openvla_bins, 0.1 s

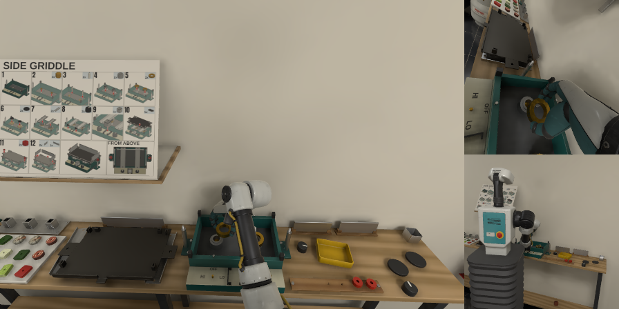R -28 257 715, 0 88 48, -81 -29 51, 48, tips 15 15 124, 24 78 125, 7 79 125, -10 43 56, -22 41 51. Base. Head -13 28. Camera 680, 0 -87 -49

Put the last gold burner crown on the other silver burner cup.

124 135 132 127 126 127 89 128 128 128 128 128 128 128 128 128 128 128 128 128 128 128 128 128 128 128 128
